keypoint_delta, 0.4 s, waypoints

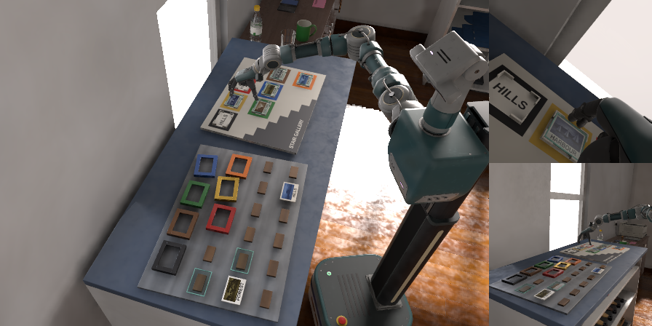R 11 1070 1314, 0 100 0, -95 0 31, 92, tips 15 -7 125, 24 100 126, 6 101 125, -10 40 66, -21 39 60. Base. Camera 1144, 1 75 66, 100 -1 0

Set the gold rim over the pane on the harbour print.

R480500351508499508494499493t500499500i500501500m500500500r499500500l500500500 B500500500
